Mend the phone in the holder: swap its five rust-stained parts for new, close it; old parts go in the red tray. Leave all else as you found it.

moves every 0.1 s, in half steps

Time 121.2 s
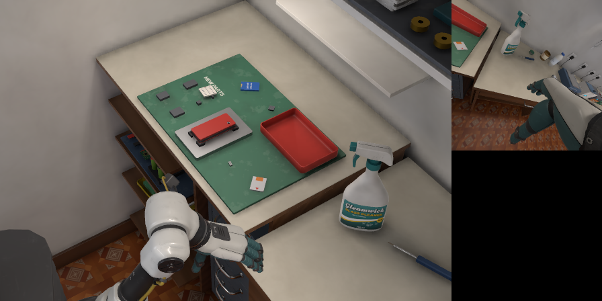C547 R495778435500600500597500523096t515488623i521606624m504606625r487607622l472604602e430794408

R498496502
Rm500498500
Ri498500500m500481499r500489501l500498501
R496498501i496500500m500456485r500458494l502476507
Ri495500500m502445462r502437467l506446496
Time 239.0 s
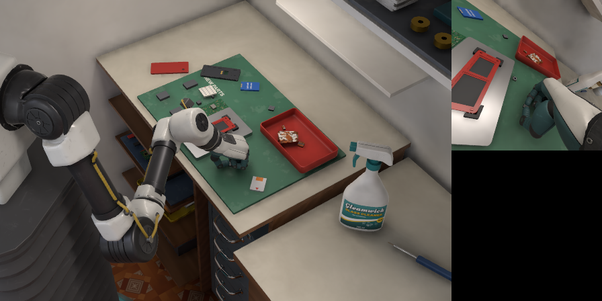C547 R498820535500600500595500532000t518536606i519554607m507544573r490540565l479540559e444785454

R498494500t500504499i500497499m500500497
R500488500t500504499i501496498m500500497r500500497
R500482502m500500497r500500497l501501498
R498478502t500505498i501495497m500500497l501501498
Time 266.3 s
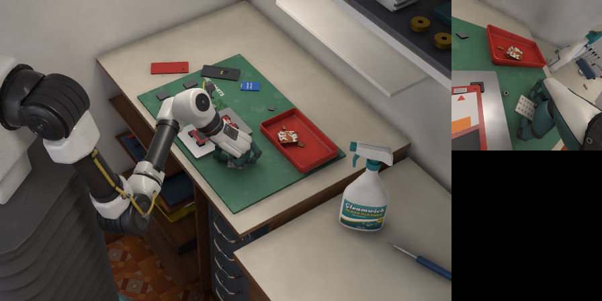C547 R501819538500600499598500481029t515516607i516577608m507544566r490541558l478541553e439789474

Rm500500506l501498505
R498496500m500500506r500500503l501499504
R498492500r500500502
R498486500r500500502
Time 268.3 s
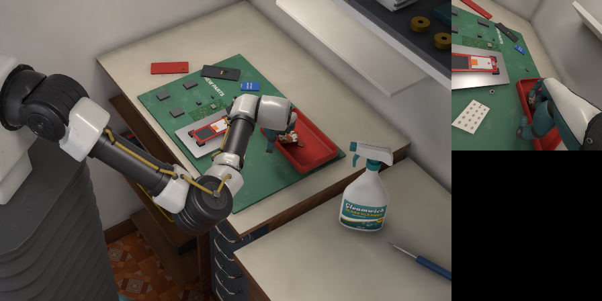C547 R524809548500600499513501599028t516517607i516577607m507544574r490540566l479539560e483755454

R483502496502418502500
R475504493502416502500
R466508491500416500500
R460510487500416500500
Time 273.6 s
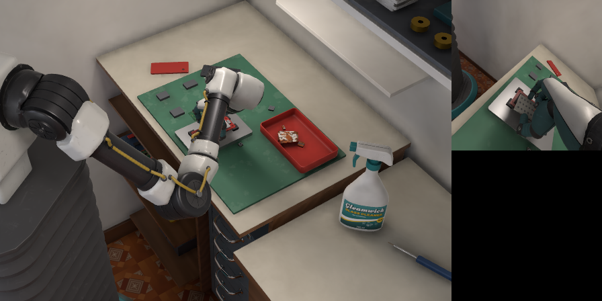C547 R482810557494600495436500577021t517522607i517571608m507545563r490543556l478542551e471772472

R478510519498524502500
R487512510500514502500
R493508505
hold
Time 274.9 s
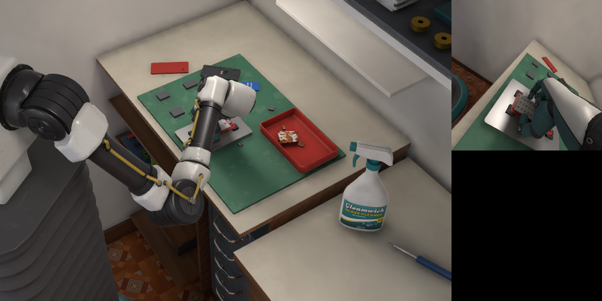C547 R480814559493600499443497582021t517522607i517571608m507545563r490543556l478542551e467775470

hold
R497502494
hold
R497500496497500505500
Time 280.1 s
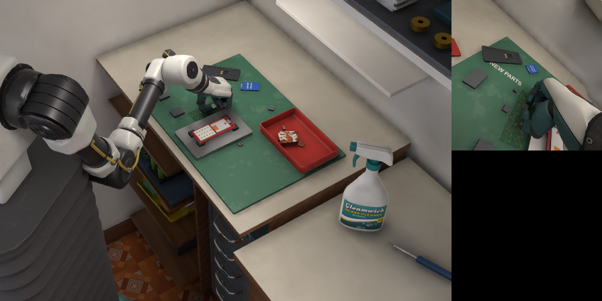C547 R486818587500600500583501555008t517530606i518564608m506543574r490540566l479539560e427785505

R498502500
hold
hold
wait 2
Rt500505500i500495500
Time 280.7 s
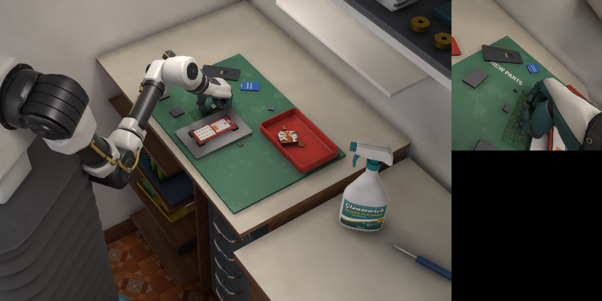C547 R486819588500600500583500555008t517530606i518564608m506543574r490540566l479539560e427785505

hold
Ri500495500
Ri501495500
Ri501495500
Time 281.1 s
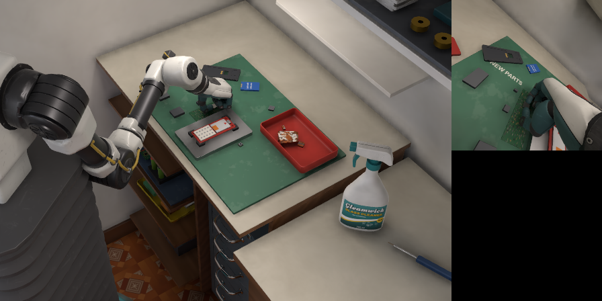C547 R486819588500600500583500555001t517534606i518558609m506543574r490540566l479539560e427785505

Rt500498500i500499499
Rt501501498i501497497m500500499r500500498l500500499
Rt501504497i501496496m500500497r500500497l501500497
R498496498
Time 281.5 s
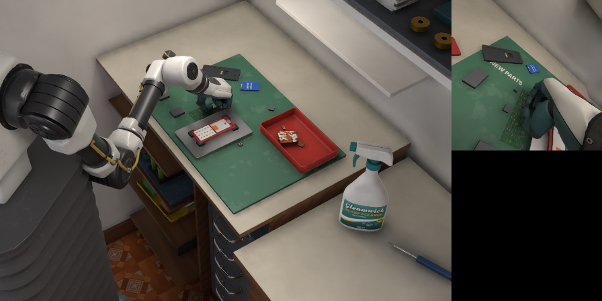C547 R486819588500600500583500555001t518534605i519557607m506543572r490540564l479539558e427785505

R498492498t500506498i500494498m500500497r500500497l501501497
R498488498t500505498m500500497r500500497l501500497
R498482498i501494498m500500497
R498478500t500506497i501494497m500500497r500500497l500500498
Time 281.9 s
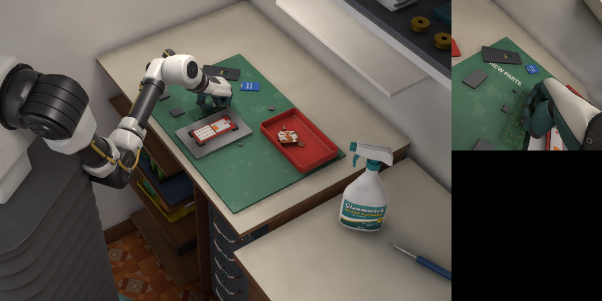C547 R486817587500600500583500555001t518534606i518557608m506543568r490540561l480539555e427785505

R498472500
R498476500m500500497r500501497l500500498
hold
Rt501506497m500500497r500501498l500501498
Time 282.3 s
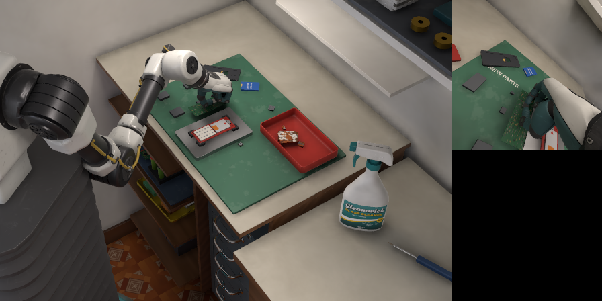C547 R486814588500600500583500555001t517534606i518557608m506544565r490541558l479539553e427785506

R496496499
hold
R497494496m500501499r499501499l500501499
R501490480
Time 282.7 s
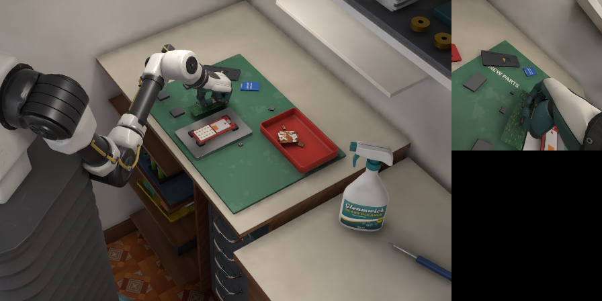C547 R486814587500600500583500555001t518534606i518557608m506544563r490542557l478541551e427785506

R504482459
R509478434r500501499l500501500
R509476422
R509482422
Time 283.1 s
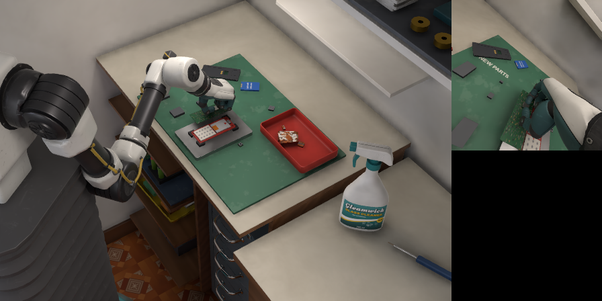C547 R488811575500600500583500555001t518534606i518557608m506544563r490543556l478542551e429788498

R507490434
R507496449
R505498463
R502500473
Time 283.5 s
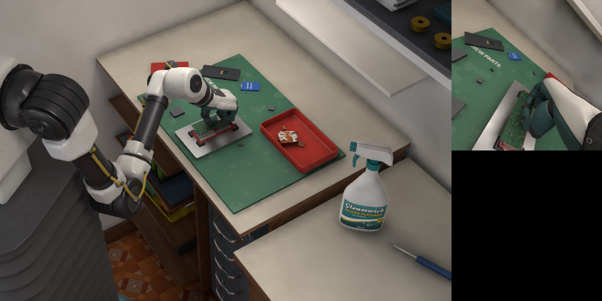C547 R490810566500600500583500555001t518534606i518557608m506544563r490543556l478542551e433790487

R499504482
hold
R499500496
hold
hold
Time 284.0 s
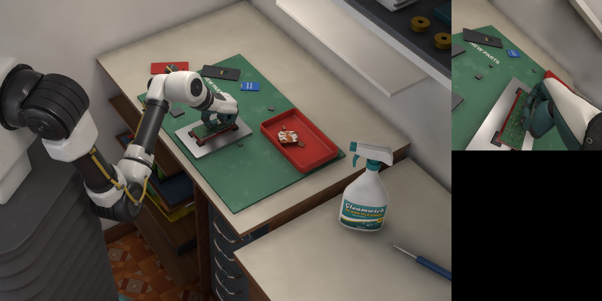C547 R490811564500600500583500555001t518534606i518557608m506544563r490543556l478542551e434790484

R500500498504498499500
R500502498508496501500
R500506498
R498508500
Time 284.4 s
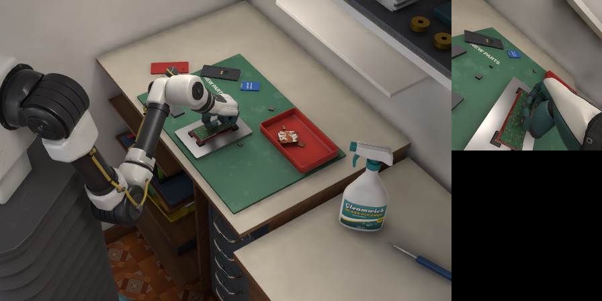C547 R490812564499600503583499556001t518534606i518557608m506544563r490543556l478542551e435790481

R498506500500498500500
hold
hold
hold
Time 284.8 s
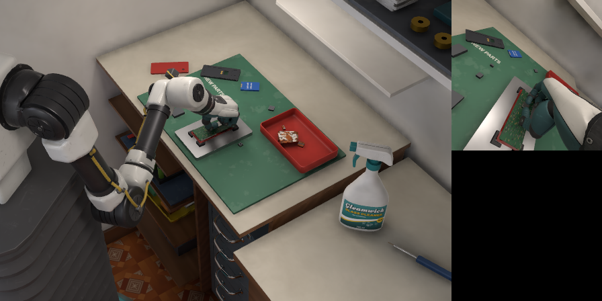C547 R490813564499600503582499557001t518534606i518557608m506544563r490543556l478542551e435790481

hold
hold
R496498501500498500500
R496498501500496500500
hold
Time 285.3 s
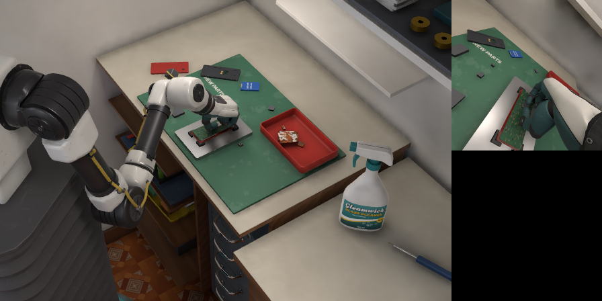C547 R490813564499600503581499559001t518534606i518557608m506544563r490543556l478542551e435790481

hold
hold
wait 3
R498502500
R498506500
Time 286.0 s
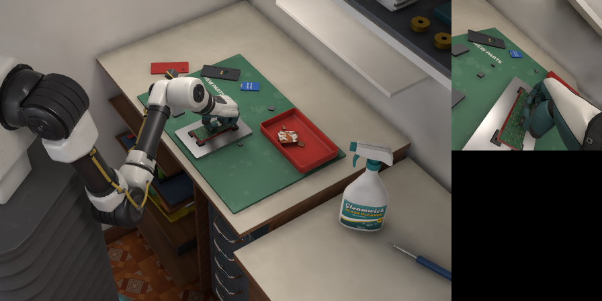C547 R490813564499600504581499559001t518534606i518557608m506544563r490543556l478542551e435790480

R498508500
R498512500
R498516500
R498516500
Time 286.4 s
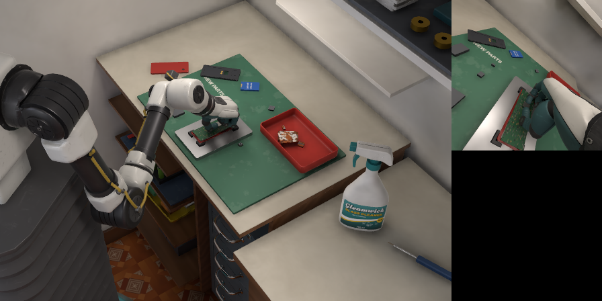C547 R490813564499600504581498559001t518534605i518557607m506544563r490543556l478542551e435790480

hold
hold
hold
R498516498498502500500
R498516498498504500500
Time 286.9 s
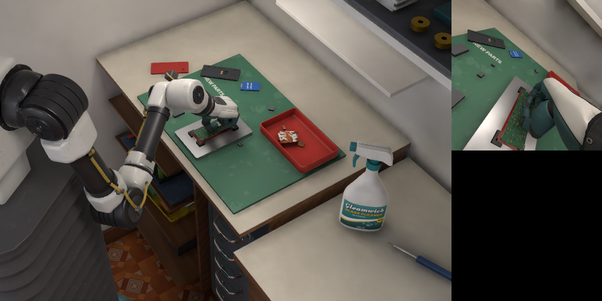C547 R490814564500600505581498558001t518535605i518558607m506544563r490543556l478542551e435790480

R498516498498506500500
hold
hold
hold
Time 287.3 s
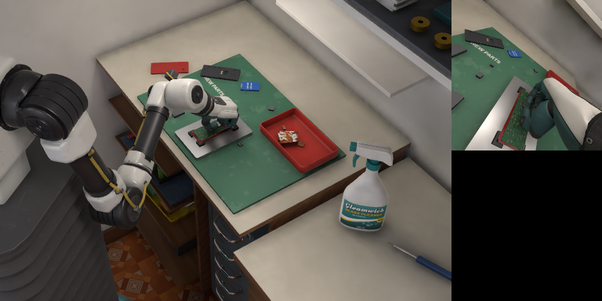C547 R490814564500600505582497557001t518535605i518558607m506544563r490543556l478542551e434790480

R498518498498502502500
R498520498
R498522498
R498526498498502500500
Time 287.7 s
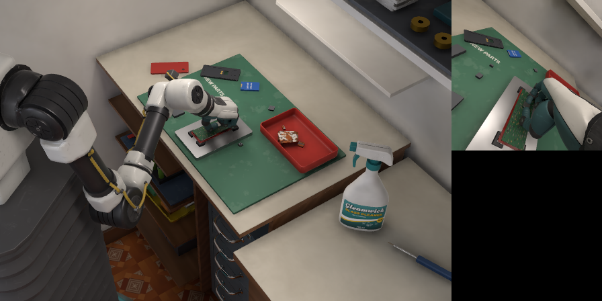C547 R490814564500600505583497556001t518535605i518558607m506544563r490543556l478542551e434790480

R498528498
R498530498
hold
hold
R500520498t500504499i501494499
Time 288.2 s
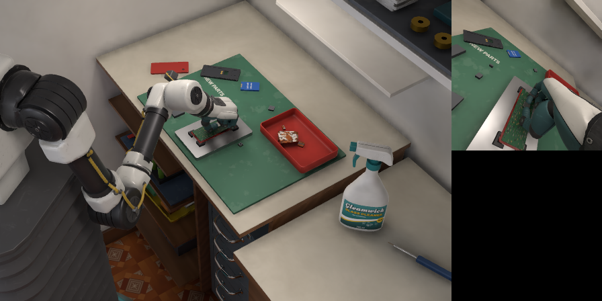C547 R490814564500600506583496555001t518535605i519558607m506544563r490543556l478542551e434790480

R500510498t500501500i500498500
R500498498t500499500i500501500
R498486498t500497500i500503500
R498476498498500500500t500495501i499505500
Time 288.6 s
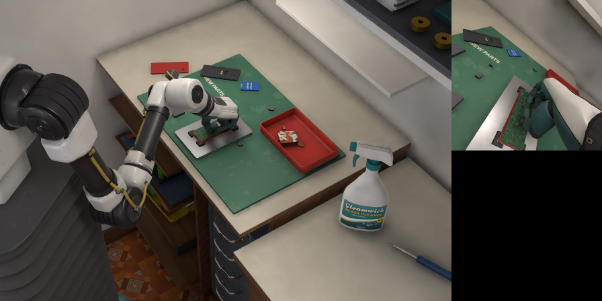C547 R490813564499600504583498555003t518533605i519559607m506544563r490543556l478542551e434790480

R498468500t500496500
R496476501i499503500m500499505r500500503l501498503
Rt500500501i500502501m500500506r500499504l500499503
Rt500500501m500500506r500498507l500499504
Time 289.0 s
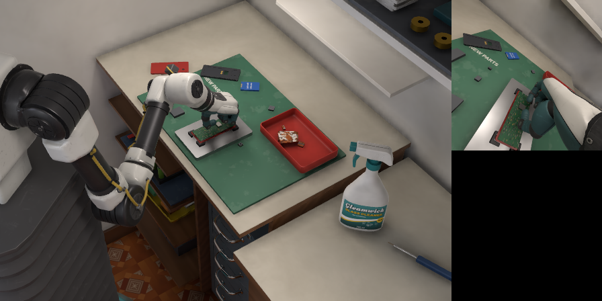C547 R490810564499600504583499555009t518529605i518563607m506544567r490542558l478541553e435790482

R498496500i500501501m500500506r500499504l500499502
Rm500499505r500500504l501498504
Rr500500502 B503502502
Rm500500502r500500502l501499503 B510507507
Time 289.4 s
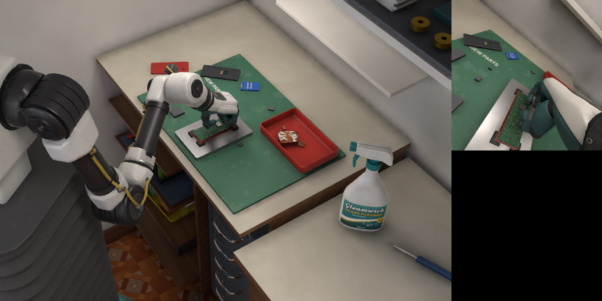C547 R490809564499600504583499555009t518530606i518564608m506543573r490541564l479539557e435790482

Rr500500502 B516511511
Rr500500502l500500502 B516511511
Rr500499501
hold
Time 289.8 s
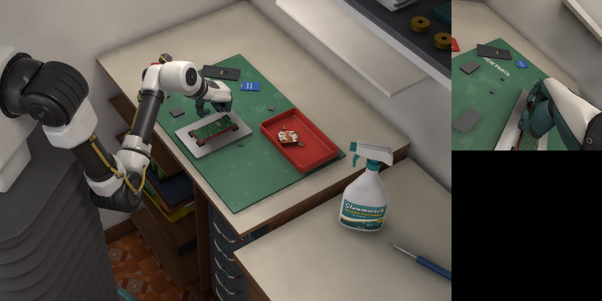C547 R485809574499600504582499558009t518530606i518564608m506543574r490541566l479539559e433790491

hold
hold
hold
hold
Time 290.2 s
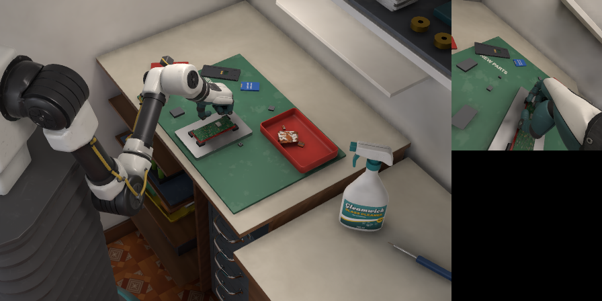C547 R486809572499600504582498558009t518530606i518564608m506543574r490540566l478539560e433790490

R495498509
hold
R500498500
hold
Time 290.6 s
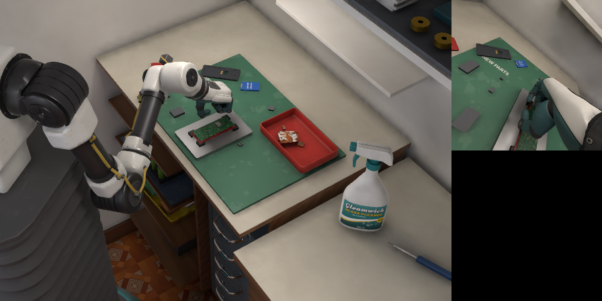C547 R486809574499600504582499558009t518530606i518564608m506543574r490540566l478539560e433790490

hold
hold
hold
hold
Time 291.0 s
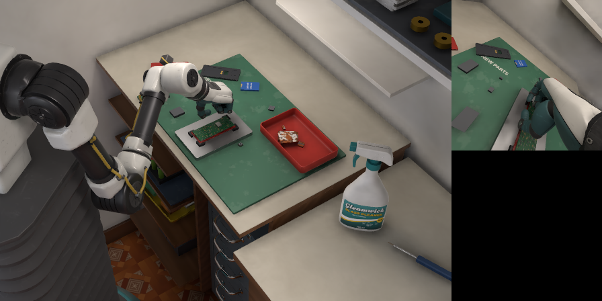C547 R486809573499600504582499558009t518530606i518564608m506543574r490540566l478539560e433790490

hold
hold
R499492520500492500500t498489501i498512500
R502488544500482500500t498485504i498516502
